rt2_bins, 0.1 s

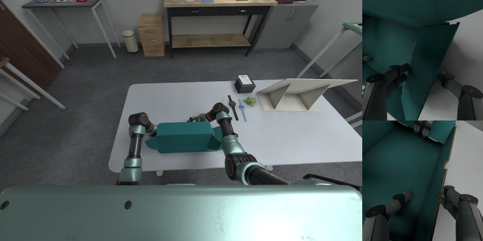R 516 -70 27, -6 66 -75, 87 40 28, 43, tips 0 -30 145, 12 30 147, -12 31 147. L 436 113 36, 0 -38 -93, -28 89 -36, 54, tips 0 36 145, 12 -32 147, -12 -39 147. Base. Head 0 57. Camera 118 -2 741, 54 0 -84, 0 -100 0

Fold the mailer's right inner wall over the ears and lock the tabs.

0 128 128 128 128 128 128 144 128 128 128 128 128 128 128 128 128 128 129 127 129 128 125 176 128 128 128 128 128 128 128 128 128 128 128 128 128 128
